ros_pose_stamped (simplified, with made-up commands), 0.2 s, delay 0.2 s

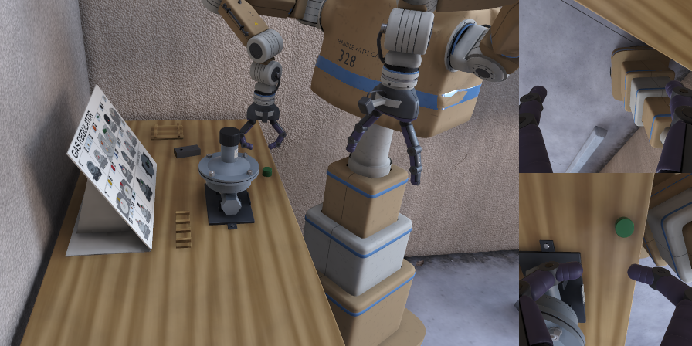R 271 -198 100, 1 0 -100, -86 52 -1, 44, tips 0 -31 130, 0 30 131. L 398 294 321, 0 0 -100, 0 -100 0, 126, tips 0 75 146, 0 -74 147. Base. Camera 1068 724 714, -57 -66 -49, -77 63 5
right_pose: {position: {x: 0.2707, y: -0.1978, z: 0.0996}, orientation: {x: -0.491, y: 0.871, z: -0.002, w: 0.004}}
right_gripper: {position: 0.0439}
right_thumb: {thumb_x: 0.0000, thumb_y: -0.0306, thumb_z: 0.1302}
right_index: {index_x: 0.0000, index_y: 0.0298, index_z: 0.1306}
left_pose: {position: {x: 0.3979, y: 0.2943, z: 0.3209}, orientation: {x: -1.000, y: 0.000, z: 0.001, w: 0.000}}
left_gripper: {position: 0.1261}
left_thumb: {thumb_x: 0.0000, thumb_y: 0.0746, thumb_z: 0.1460}
left_index: {index_x: 0.0000, index_y: -0.0740, index_z: 0.1466}
base: {forward: 0.0000, left: 0.0000, turn_left: 0.000}

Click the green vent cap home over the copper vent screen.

right_pose: {position: {x: 0.2351, y: -0.2032, z: 0.0381}, orientation: {x: -0.498, y: 0.867, z: -0.001, w: 0.003}}
right_gripper: {position: 0.0440}
right_thumb: {thumb_x: 0.0000, thumb_y: -0.0304, thumb_z: 0.1301}
right_index: {index_x: 0.0000, index_y: 0.0304, index_z: 0.1307}
left_pose: {position: {x: 0.3977, y: 0.2940, z: 0.3207}, orientation: {x: -1.000, y: 0.000, z: 0.001, w: 0.000}}
